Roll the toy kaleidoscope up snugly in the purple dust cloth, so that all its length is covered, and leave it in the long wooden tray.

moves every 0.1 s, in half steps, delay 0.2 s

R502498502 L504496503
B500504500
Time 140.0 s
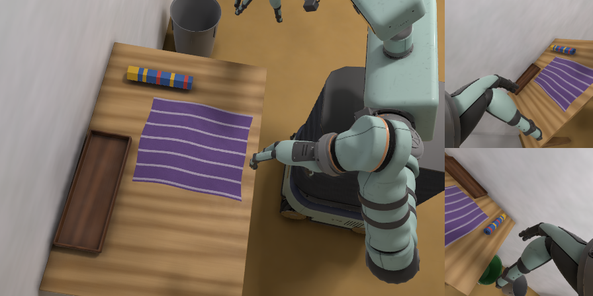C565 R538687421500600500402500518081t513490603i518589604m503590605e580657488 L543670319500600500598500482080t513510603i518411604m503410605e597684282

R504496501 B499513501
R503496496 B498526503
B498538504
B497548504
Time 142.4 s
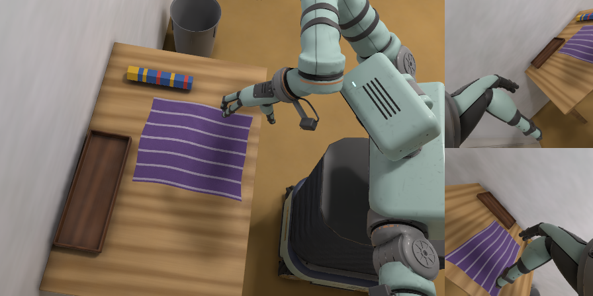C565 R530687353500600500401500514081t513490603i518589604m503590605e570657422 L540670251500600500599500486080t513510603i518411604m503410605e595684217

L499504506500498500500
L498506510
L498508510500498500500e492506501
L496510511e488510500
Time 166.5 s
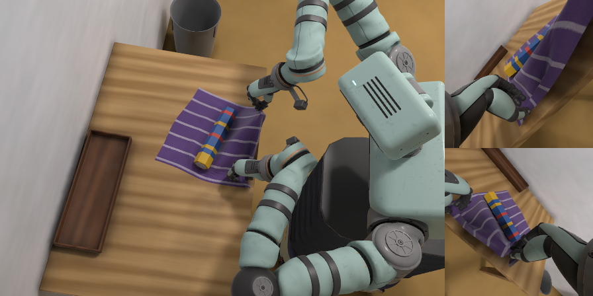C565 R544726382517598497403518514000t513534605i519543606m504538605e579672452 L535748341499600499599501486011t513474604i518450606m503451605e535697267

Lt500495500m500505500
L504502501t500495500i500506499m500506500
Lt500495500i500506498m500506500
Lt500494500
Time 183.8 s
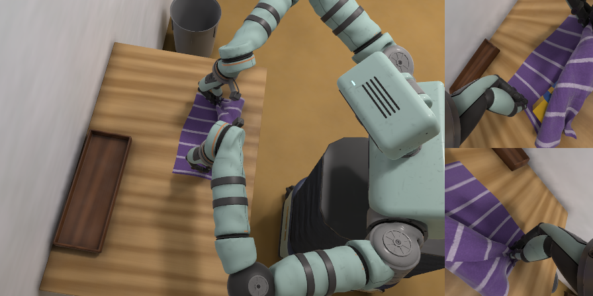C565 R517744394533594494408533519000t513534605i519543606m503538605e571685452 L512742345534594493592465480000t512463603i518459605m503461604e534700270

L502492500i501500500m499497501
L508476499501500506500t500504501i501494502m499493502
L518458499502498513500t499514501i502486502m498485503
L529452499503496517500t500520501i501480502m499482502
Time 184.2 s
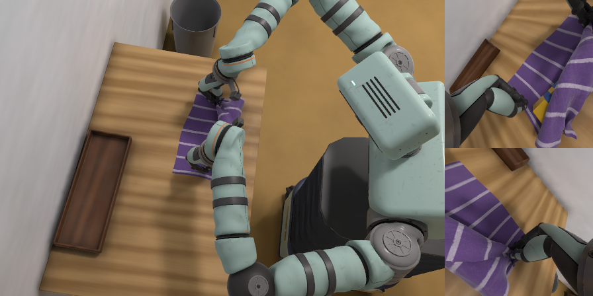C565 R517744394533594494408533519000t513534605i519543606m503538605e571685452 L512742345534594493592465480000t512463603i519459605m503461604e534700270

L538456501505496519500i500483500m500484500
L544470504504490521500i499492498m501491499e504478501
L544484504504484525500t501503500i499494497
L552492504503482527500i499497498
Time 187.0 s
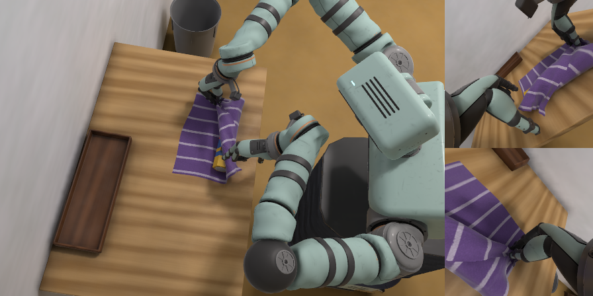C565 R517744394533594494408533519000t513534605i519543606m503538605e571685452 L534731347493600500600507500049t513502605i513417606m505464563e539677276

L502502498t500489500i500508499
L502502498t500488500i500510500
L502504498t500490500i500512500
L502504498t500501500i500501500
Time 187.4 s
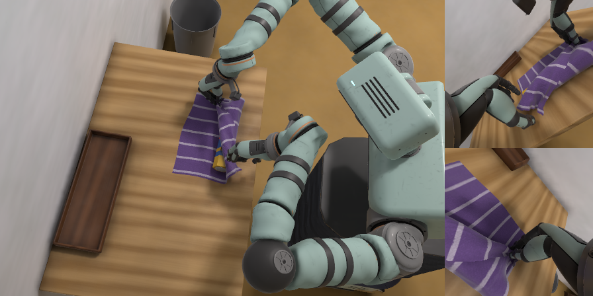C565 R517744394533594494408533519000t513534605i519543606m503538605e571685452 L534732347494600500600506500030t513489605i513429605m505464563e538678276

L502502498t500494499i500508499m500500499
L502502498t500498500i500505500m500499500
L502502500t500496500m500499500
L502502500500502498500t500495499i500505499m500500499
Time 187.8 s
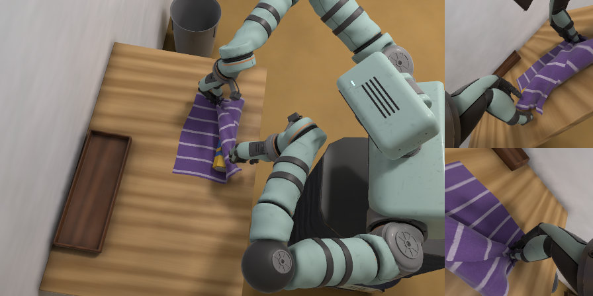C565 R517744394533594494408533519000t513534605i519543606m503538605e571685452 L534734347494600500600506500019t513483605i513438605m505464562e538679277

L502502498t501487497i501512497m500500497
L500502498t500499500i499500500m500501500
L502504498t500503501m500500501
L502506498i499494501
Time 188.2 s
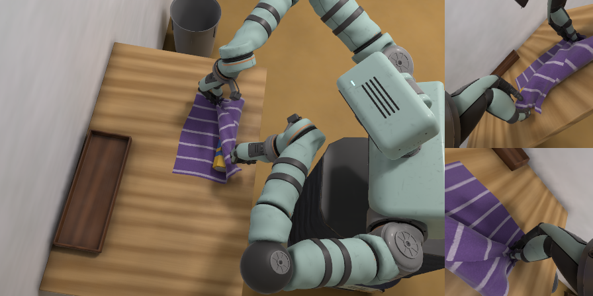C565 R517744394533594494408533519000t513534605i519543606m503538605e571685452 L534735347495600500600505499006t513474603i513448604m505463560e537680276

L504512499m500500501
L506520499e489528502
L506522499t500501500
L506522499
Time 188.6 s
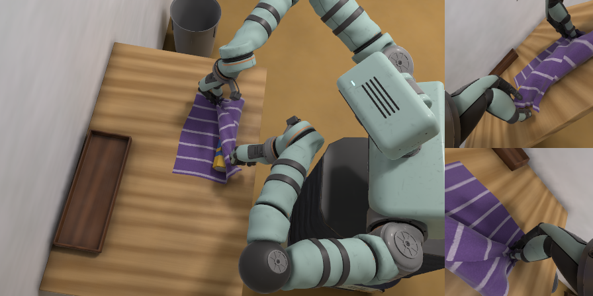C565 R517744394533594494408533519000t513534605i519543606m503538605e571685452 L534738346495600500600505499014t513479605i512442605m505463562e537681276

L508522501
L508522501
L506518499
L504512499
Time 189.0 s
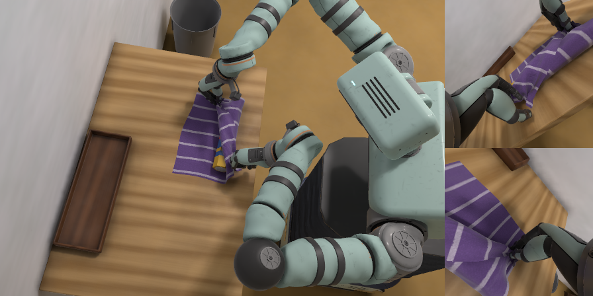C565 R517744394533594494408533519000t513534605i519543606m503538605e571685452 L535744347495600500600505499014t513480605i512442605m505464562e535685278

L504510501
L502510500
L502506498
hold
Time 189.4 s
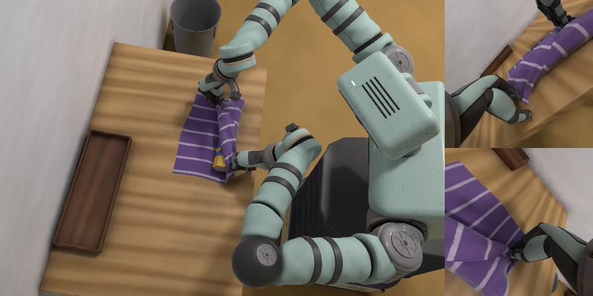C565 R517744394533594494408533519000t513534605i519543606m503538605e571685452 L535747347495600500600505499014t513480605i512442605m505464562e535687279

hold
hold
L502486500501500496500
L501474504499502494500
L500478510
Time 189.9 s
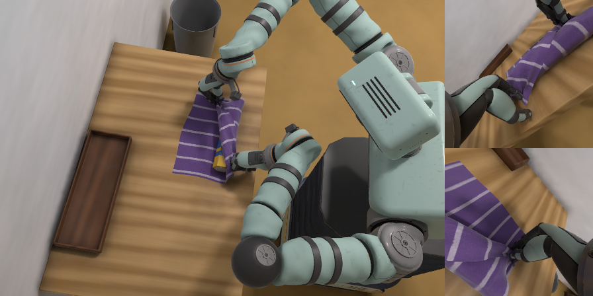C565 R517744394533594494408533519000t513534605i519543606m503538605e571685452 L536748347495600500600505499014t513479604i512442605m505464562e534688279

L501490516500502498500
L502502513
L503510505
L504514501
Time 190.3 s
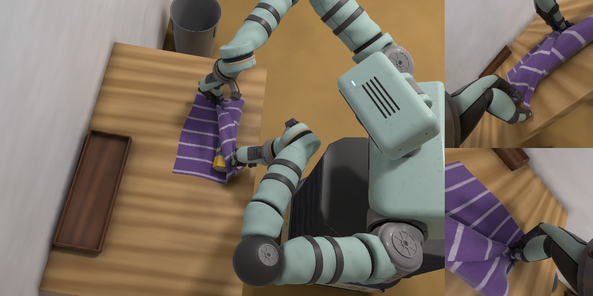C565 R517744394533594494408533519000t513534605i519543606m503538605e571685452 L535744349498600500600502498014t513480605i512442605m505464562e535686280

L504514499
hold
L502500498
hold
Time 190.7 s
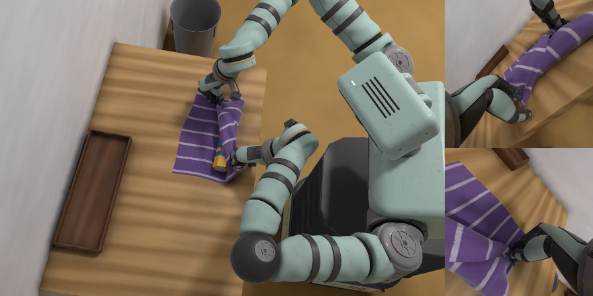C565 R517744394533594494408533519000t513534605i519543606m503538605e571685452 L536747350498600500600502498014t513480605i512442605m505464562e534689281

hold
R509490496 L502498498500502488500t500503500i501497501
R518482493500500502500 L505498495498506475500t500504500e497528473
R520478491 L512498492500506478500t500503500
R520478491500500502500 L516500491499504486500t500501500i500498500
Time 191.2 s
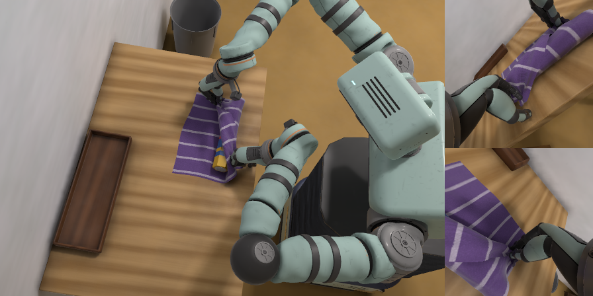C565 R518743394533594494408533519000t513534605i519543606m503538605e571685452 L536748350502600500600498497015t513480604i513441605m505464562e534689280

R520478491500500502500 L520502489
R518480493500500502500 L525504488i499500500
R511486496 L525504488
L522500490i499501500
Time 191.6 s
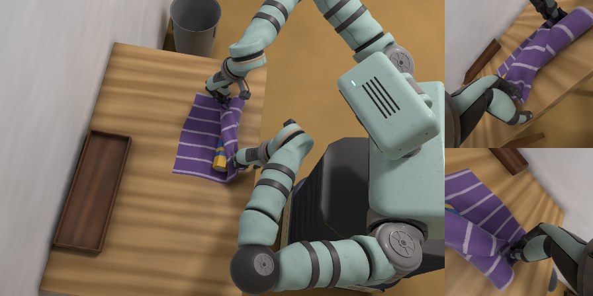C565 R522739393531595493407532519000t513534605i519543606m503538605e573682453 L539747348513599499599487494019t513483604i513438605m505464562e534691276

L514486492i500502500
L505470497i500502500
L498462500501498504500
L494466501500498510500
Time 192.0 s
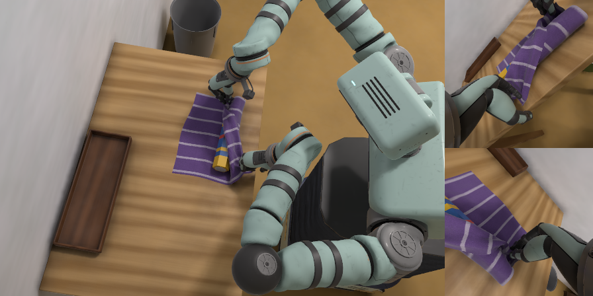C565 R523738392531595493407531519000t513534605i519543606m503538605e574682453 L543747346513599499599487494019t513483604i512438605m505464562e535688276

L489476502500498520500e501490506
L485486503501496527500
L483490505503496529500
L485492503501496529500
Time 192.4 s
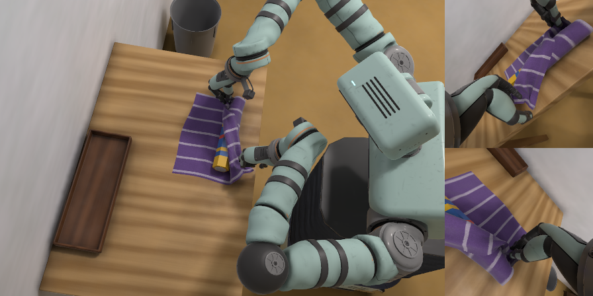C565 R523738392531595493407531519000t513534605i519543606m503538605e574682453 L541740347505600500600495495018t513483604i513439605m505464562e536683277

L492494501501498518500
hold
hold
hold
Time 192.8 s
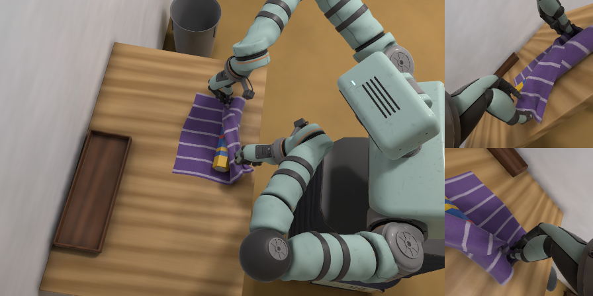C565 R523738392531595493407531519000t513534605i519543606m503538605e574682453 L537739348486599500599514498018t513483604i513439605m505464562e537680281

hold
L500510500t500498500i500503500
L500524500t500492499i501508499m500500499
L498528500t500497500i500503500m500499500
L498528500t500501500i500499500m500500501
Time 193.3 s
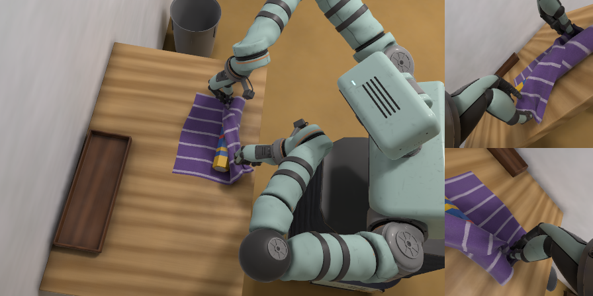C565 R523738392531595493407531519000t513534605i519543606m503538605e574682453 L536740348486599501599514498018t513482604i513440606m505464562e537680281

L500520500499500496500t500503500m500500501
L500514500500500490500t500502500
L500510500501500486500e493534484
L500508498499500482500
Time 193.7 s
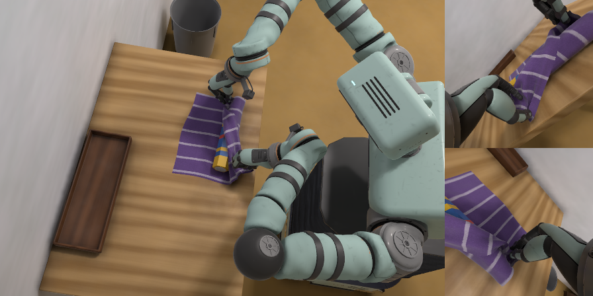C565 R523738392531595493407531519000t513534605i519543606m503538605e574682453 L536746348487599500599513498015t513480604i513442605m505464563e535685282

hold
L500502498501500496500
hold
Lt500501501
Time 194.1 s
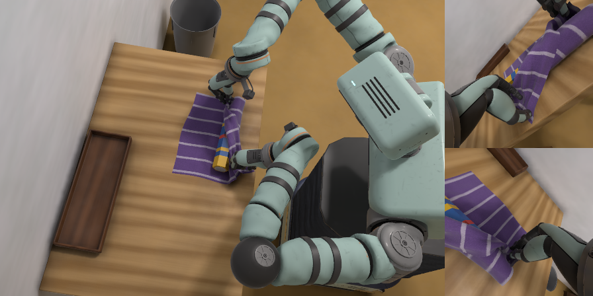C565 R523738392531595493407531519000t513534605i519543606m503538605e574682453 L535748348498600500600502498015t513480604i513441605m505464563e534689279

Lt500499501i500503500
L502500498t500496500i500505500
Lt500495500i500505500
Lt500495500i500505500
Lt500495500i500505500
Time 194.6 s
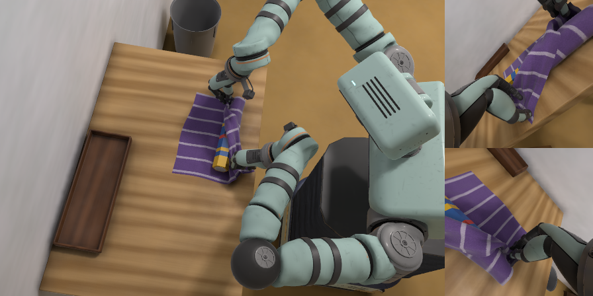C565 R523738392531595493407531519000t513534605i519543606m503538605e574682453 L535748348499600500600501498014t513479605i513442605m505464563e534689279

L500498500t500495500i500505500
Lt500495500i501506500
L502500498t500495500i501506500
Lt500494500i501506500
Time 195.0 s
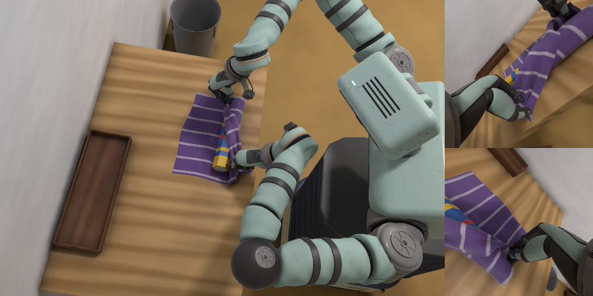C565 R523738392531595493407531519000t513534605i519543606m503538605e574682453 L535748348499600500600501498005t513475605i513449606m505464563e534689279

Lt500494500i501506499
Lt500494499i501507498
Lt501493499i501506498
Lt500493500
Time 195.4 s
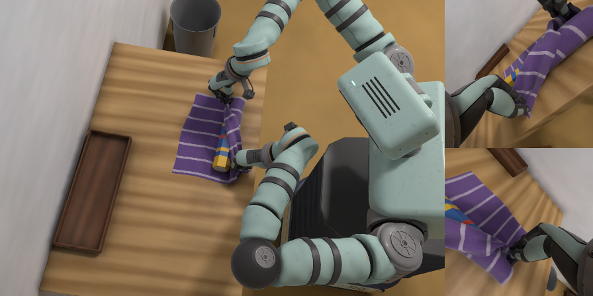C565 R523738392531595493407531519000t513534605i519543606m503538605e574682453 L536748348499600500600501498000t512469605i514455606m505464563e534689279

Lt500498500
hold
L500500500
Lt501499499
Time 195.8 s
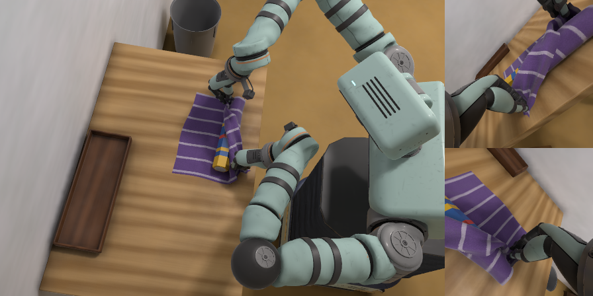C565 R523738392531595493407531519000t513534605i519543606m503538605e574682453 L536748348499600500600501498000t512467606i515459605m505464563e534689279

Lt501492498i500501500
L502500498t502486495i501506497m500500498
Lt502481493i502512494m500500497
Lt503481493i503515493
